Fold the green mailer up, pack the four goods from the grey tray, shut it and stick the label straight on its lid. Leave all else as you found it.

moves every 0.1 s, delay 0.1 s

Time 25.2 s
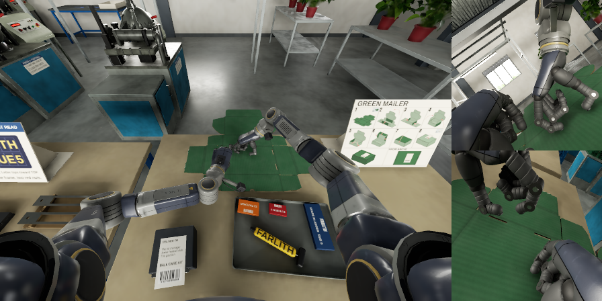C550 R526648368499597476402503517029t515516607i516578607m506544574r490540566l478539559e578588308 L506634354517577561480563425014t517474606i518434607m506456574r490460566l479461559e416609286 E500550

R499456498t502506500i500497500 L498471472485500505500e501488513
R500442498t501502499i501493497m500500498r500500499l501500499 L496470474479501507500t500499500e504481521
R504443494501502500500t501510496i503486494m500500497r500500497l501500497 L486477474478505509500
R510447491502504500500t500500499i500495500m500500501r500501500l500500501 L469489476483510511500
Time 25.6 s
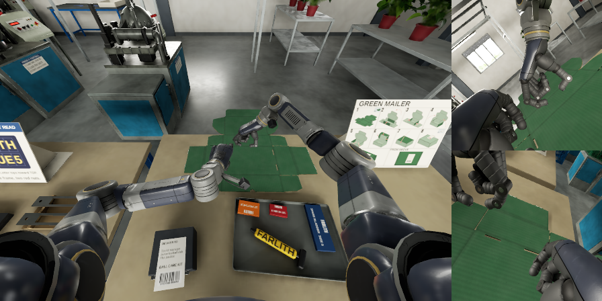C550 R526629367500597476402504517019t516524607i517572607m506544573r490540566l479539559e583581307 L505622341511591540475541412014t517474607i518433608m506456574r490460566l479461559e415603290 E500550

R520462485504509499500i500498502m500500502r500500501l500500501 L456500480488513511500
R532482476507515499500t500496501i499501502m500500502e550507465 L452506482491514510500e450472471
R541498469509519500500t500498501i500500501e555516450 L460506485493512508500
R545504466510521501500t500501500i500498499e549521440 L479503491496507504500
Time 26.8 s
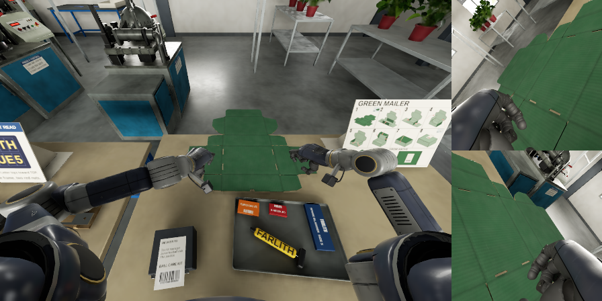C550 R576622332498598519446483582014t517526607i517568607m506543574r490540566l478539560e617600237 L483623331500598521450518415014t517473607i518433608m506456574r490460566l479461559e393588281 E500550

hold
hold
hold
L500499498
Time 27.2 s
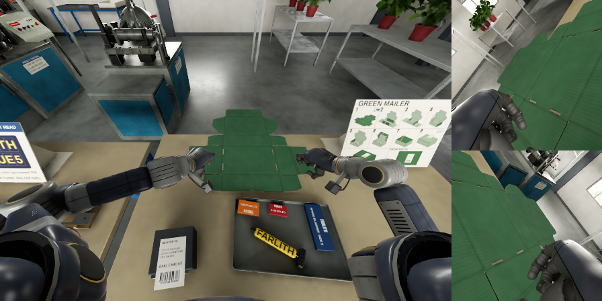C550 R579623330500598521450482585014t517526607i517568607m506543574r490540566l478539560e614603229 L483623331500598521450518415014t517473607i518433608m506456574r490460566l479461559e393588280 E500550

R499499499t500497500i500502500 Lt499502500i499497500
R485502509497493501500t499491501i499509500 L511506494499497499500t499509500i498490500
R467505523493484501500i499509500 L524515489498492497500t498509500
R458507531490480500500t499494500 L531520487497490496500t499507500
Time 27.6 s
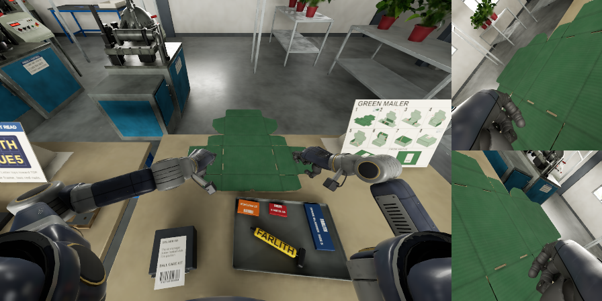C550 R575623334498598517444485581023t516521607i517573608m506543574r490540566l478539560e615602233 L487625330500598520453517414022t516479607i516427608m506456574r490460566l479461559e395590283 E500550

R457507532490480500500 L532520487497490497500t500503500
R456507530491480501500e496482569 L532520486497490497500e539524514
R456507529491479501500 L531520485497490497500e538522510
R456506530491479500500 L523519488497493498500e528517504
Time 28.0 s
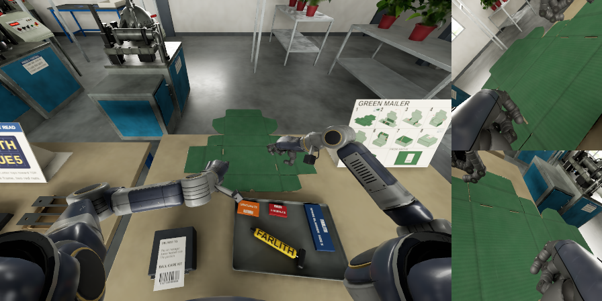C550 R556627346495600500422496562028t516517607i516577608m506543575r490540566l478539560e617595262 L501634323503599515468515407028t516483607i516423608m506456574r490460566l479461559e411602288 E500550

R455506531491480500500 L513518494497496499500e516511500
R454507531491480501500 L505517498497498500500e506506498
R454508530491480501500 L501516500497500500500e501503497
R461513526492483501500 L500516501497500500500e499502497
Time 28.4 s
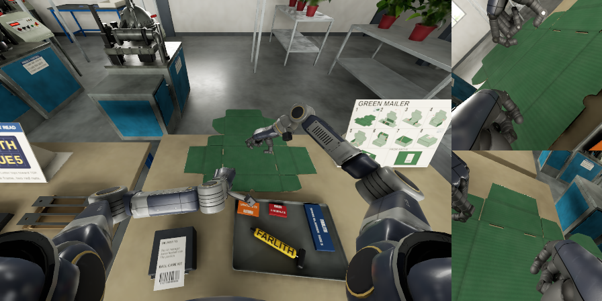C550 R537630359496599484406502535028t516517607i516577608m506543575r490540566l478539560e604587291 L506642321503599510473511404029t516483607i516423608m506456574r490460566l479461559e420608289 E500550

R469520520494487500500 L499515500497500500500
R482526511497492500500 L500510499
R493529503 L500503499
R500526499 L500500499500500501500
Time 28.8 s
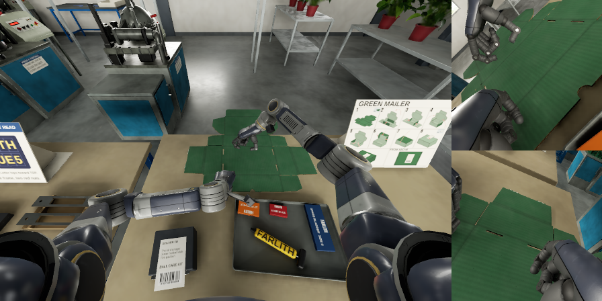C550 R526640366500597475402504518028t516517607i516577608m506543575r490540566l478539560e583584307 L506648321503600507473507404029t516483607i516423608m506456574r490460566l479461559e420609287 E500550

R501519499
R501513500 L500499500500500500500
R500512499
R500511499
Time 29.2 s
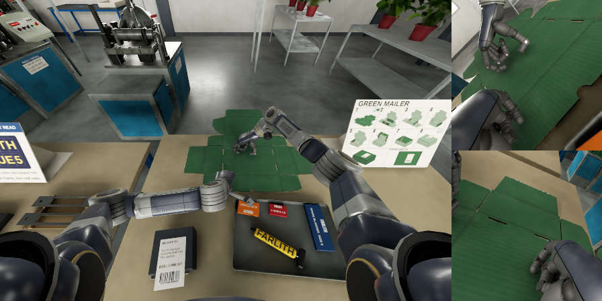C550 R526648367499597476402504518028t516517607i516577607m506543575r490540566l478539560e579588306 L506647321502600507473507404029t516483607i516423608m506456574r490460566l479461559e420609287 E500550

R501511498
R501512498
Rt500499500
Ri499501502
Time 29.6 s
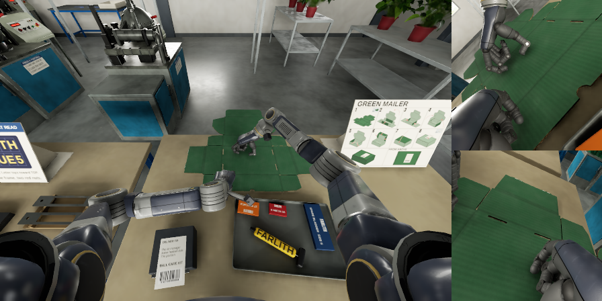C550 R525649368499597477402503518028t516517607i517577606m506543575r490540566l478539560e578588308 L506647322502600507473507404029t516483607i516423608m506456574r490460566l479461559e419609288 E500550

hold
L500500500
Rt499499500
Ri499502503
Ri498503503 L500499499
Rt498499500
hold
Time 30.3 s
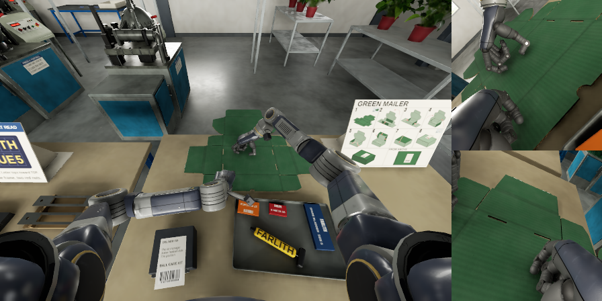C550 R525648368499597477402503518028t517517607i516576607m506543575r490540566l478539560e578588308 L506647322502600507473507404029t516483607i516423608m506456574r490460566l479461559e420609288 E500550

R501513498i498504503
hold
L500501502
Ri498505504 L500505507
Rt498499501 L500506510
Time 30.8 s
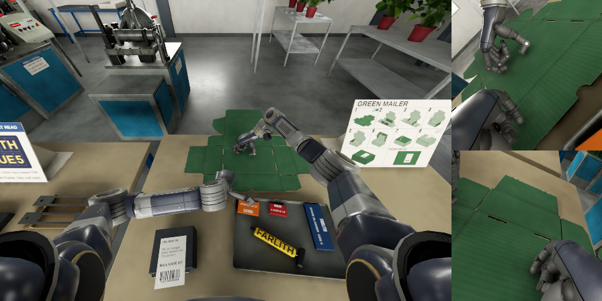C550 R525648368499597477402503518028t516517607i516576607m506543575r490540566l478539560e578588308 L506648323502600507473507404029t516483607i516423608m506456574r490460566l479461559e420609289 E500550

L500504508
Ri498506504 L500503506
L500503505
Ri498507503 L500503506
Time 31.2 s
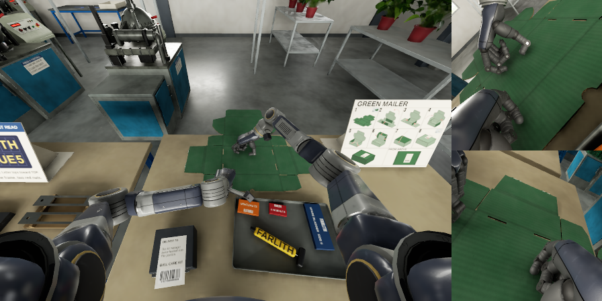C550 R525648368499597477402503518028t516516607i516576607m506543575r490540566l478539560e578588308 L507649325502600506473507404029t516484607i516423608m506456574r490460566l479461559e420609289 E500550

R501513498 L499504507
L499504507
Rt498499500i497508504
Lt499497499
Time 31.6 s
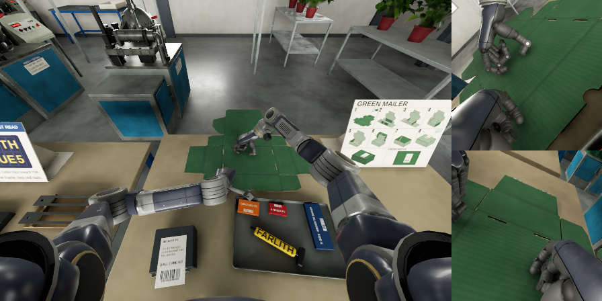C550 R525648369499597477402503518028t516516607i516576607m506543575r490540566l478539560e578588309 L507648326502600506473506404031t517486607i516423608m506456574r490460566l479461559e420609290 E500550

Lt499496499
Ri497509504
L499504506502499500500t499495499
L499503506505499499500
Ri498510504 L499502505507499498500
Rt499499500 L499502505507500498500t499494498
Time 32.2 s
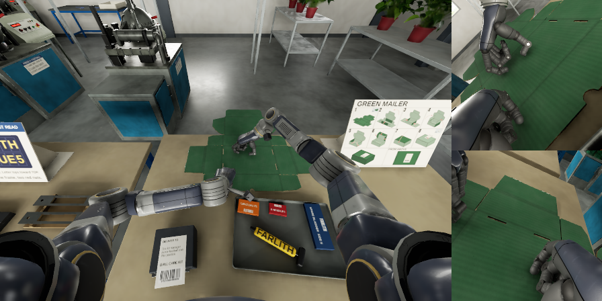C550 R525648369498597477402503519028t516517607i516576607m506543575r490540566l478539560e578588308 L507648326503600509473509404031t516486607i516423608m506456574r490460566l479461559e420609289 E500550

Ri497510504 L500501505507500498500
L499500505506500499500t499494498e497499499
Ri497509504 L500498504504500499500
L500495504504499499500
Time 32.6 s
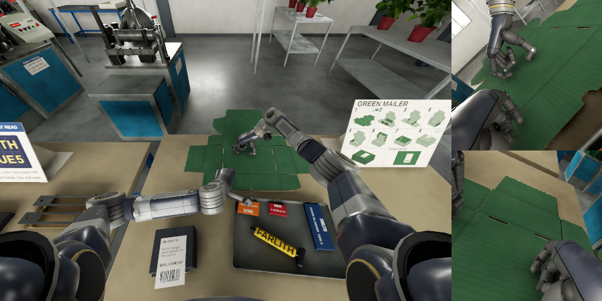C550 R525648369498597477402502519029t515517607i516577607m506543575r490540566l478539560e578588308 L507648326505598517473518405028t516483607i516423608m506456574r490460566l479461559e418610287 E500550

L500493504505499498500t499496498
L499492504507500498500
L499491504508500498500
L499490504508499498500
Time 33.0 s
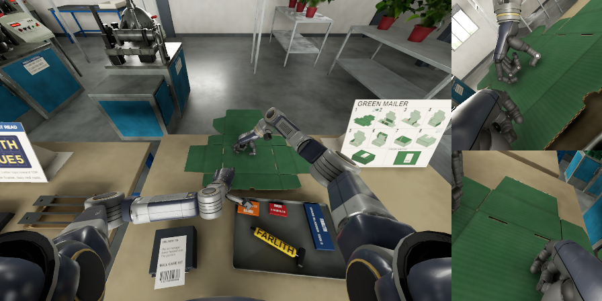C550 R525648369498597477402502519029t515517607i516577607m506543575r490540566l478539560e578588308 L506645326507597524474525407028t516483607i516423608m506456574r490460566l479461559e417610286 E500550

Rt500499501 L500489504509499497500
L500488505511500497500t499497498
L500488505510500497500
Rt500499500
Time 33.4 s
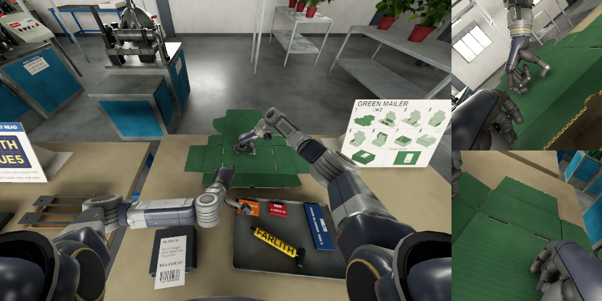C550 R525648369498597477402502519029t515517607i516578607m506543575r490540566l478539560e578588308 L507640327511592538475540412028t516483607i516423608m506456574r490460566l479461559e415610284 E500550

Lt500498498
Rt501499500 L500499503501500500500
hold
hold
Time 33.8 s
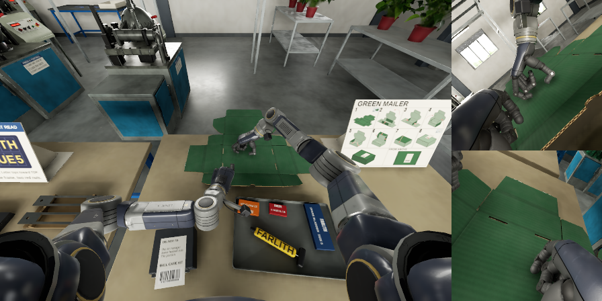C550 R525648369498597477402502518029t516517607i516578607m506543575r490540566l478539560e578588308 L507639328512591540475542413028t515482606i516423608m506456574r490460566l479461559e415610284 E500550

L499493505506499498500
L499488506511499497500t500499499e497497501
L500486507513500497500t500499499
Rt501498501 L500486508512500497500
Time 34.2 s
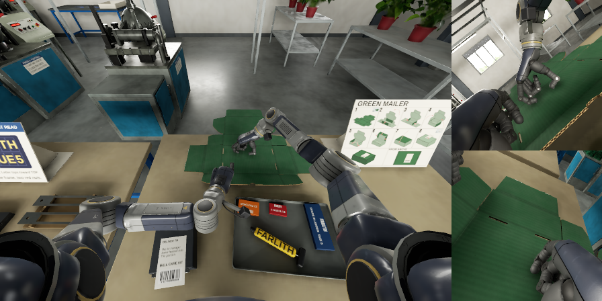C550 R525648369498597477402502518029t516517607i516578607m506543575r490540566l478539560e578588308 L506636329514586549477551417028t516483606i516423608m506456574r490460566l479461559e414609284 E500550

L499488509511500497500
L499489510510500497500t500499499
L499490513509500497500
L500492515508500498500t500500499
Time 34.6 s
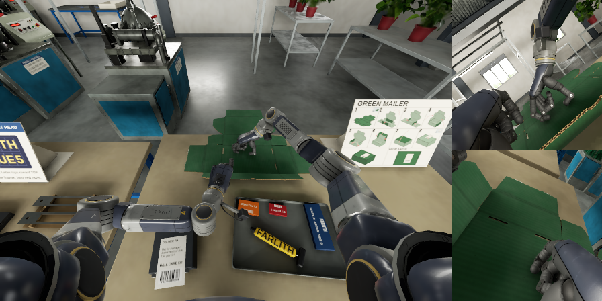C550 R525648369498597477402502518029t516517607i516578607m506543575r490540566l478539560e578588308 L506631332517578560479563425028t516482606i516423608m506456574r490460566l479461559e413609284 E500550

L500494517506499499500
L499497518503499499500
Rt502498500 L499498519502500499500
L499499520t499500500
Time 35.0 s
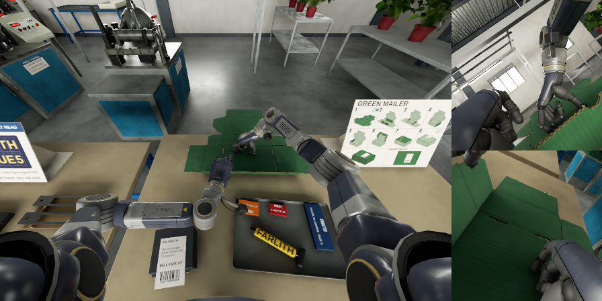C550 R525648369498597477402502518029t516517607i516578607m506543575r490540566l478539560e578588308 L507628338519572566481569430028t517482606i516423608m506456574r490460566l479461559e413608284 E500550

L499500521t499497500i500503499m500500499e501494508
L499502522t499496500i500505499m500500498r500500498l500500498
Ri498509505 L499505525500500500500m500500497r500500497
L499509527499500500500i500502500m500500497l500500498
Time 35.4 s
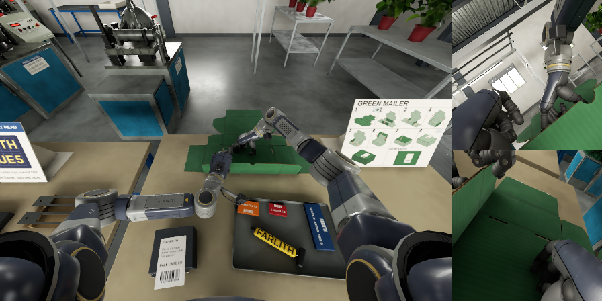C550 R525648369498597477402502518029t516517607i516578607m506543575r490540566l478539560e578588308 L506628347519572567481570431024t517481606i517427607m506456573r490460565l479461558e413605287 E500550

L498514526498500501500
L498518523497500501500t500496499i501503499r500499499l500499499
Rt501498501 L498521520497499501500t500496499m500500499r500499499l500499499e505498506
L498522516497499501500t499496500i500504499m500500499r500499499
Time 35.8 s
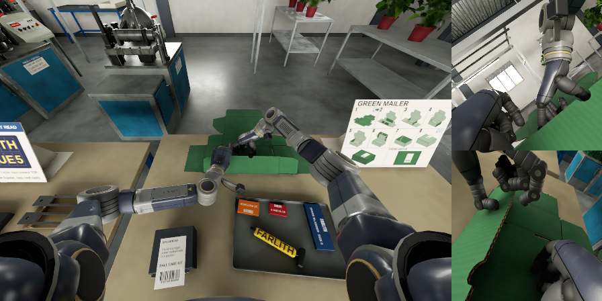C550 R525648368498597477402502518029t516516607i516577607m506543575r490540566l478539560e578588308 L506633356518574565480567429021t517478605i517428607m506456570r490460563l479461557e414605289 E500550

L497518513t500494500i500504499m500500499r500500499l500500499
Rt500499500 L497512510499499501500t500495501i500505499m500500498r500500498l500500498
Rt499501500i499500501m500500499r500500499 L498498498499500501500t501496502i501505499m500500498
R501510497t499505500i500495500m500500498r500500498l501500498 L499483486499500500500t501496502i501505499m500500498r499499498
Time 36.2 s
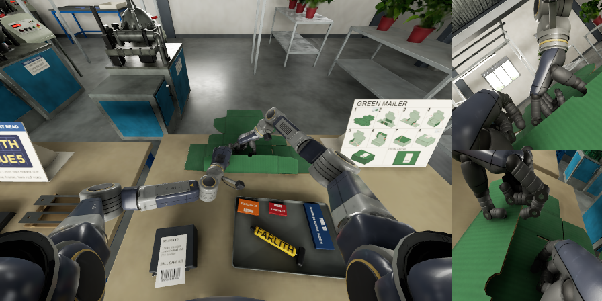C550 R525648369497597478402502519031t517516607i516579608m506543575r490540566l478539560e578588309 L506637359517577561479564426012t517472602i518434605m506456569r490459561l478460555e415604291 E500550

R501490497t500512498i502488497m500500497r500500497 L500474475495500501500t501494501i501505500m500500498r499499498l500499498e495492503
R502466497t500518496i503482495m500500497r500500497l501500497e512484502 L499470469490500503500t500505503i499496503m500500506r500501506l501501505e497487509
R501445498t501518494i503483493m500500497r500500497e514476504 L497468469483500506500t499508503e500481515
R502442497t501513495i502489496m500500497r500500497l501500497e512476504 L493470470478502508500m500500506e499475518
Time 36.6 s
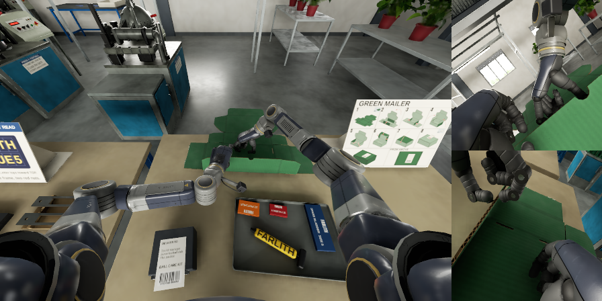C550 R526639367499597476402504518009t517529605i518564604m506543571r490540563l479539557e583583307 L505626346515584552478554419009t518470606i518436607m506457570r490459563l479460556e413599292 E500550

R507445494501502500500t500493503i499506505m500500504r500500503l500500503e517480499 L478482473480508511500t500503500
R514452489503506500500t500491504i499505506m500500504l500500503e529486490 L461495476485513512500t500499500i500499500
R526471481505512500500t499490504i498508505m500500502r500500502l500500502 L453502479490514511500
R536491473507517499500t500496501m500500501r500500501l500500501 L454506481492514509500t500499500
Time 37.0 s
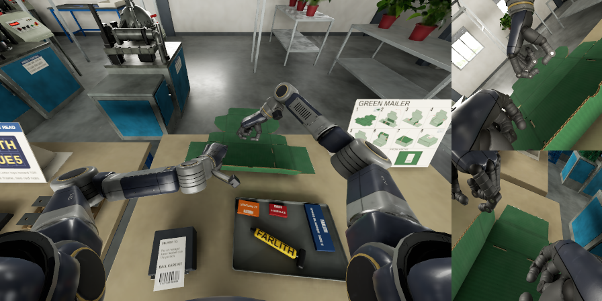C550 R530617364498598480403503525010t517529605i518564607m506543573r490540565l479539559e596578301 L493621335505596527461527412015t517475607i517433608m506457574r490460566l479461559e399586288 E500550

R527500478506513500500 L472505488495509506500
R510501491 L491501495
L499501500
hold
